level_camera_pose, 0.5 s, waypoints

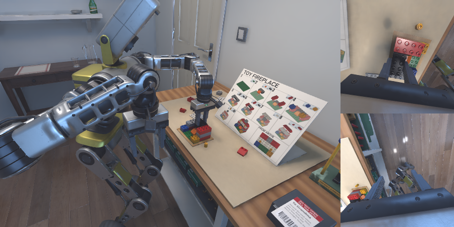R -62 366 408, 0 100 0, -89 0 -45, 73. L 155 510 756, 0 100 0, -89 0 -45, 31. Base. Camera 588, 0 52 85, 100 -1 0
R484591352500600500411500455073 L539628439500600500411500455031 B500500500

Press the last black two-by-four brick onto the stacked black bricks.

R485591352500600500411500454073 L539630439500600500411500454018
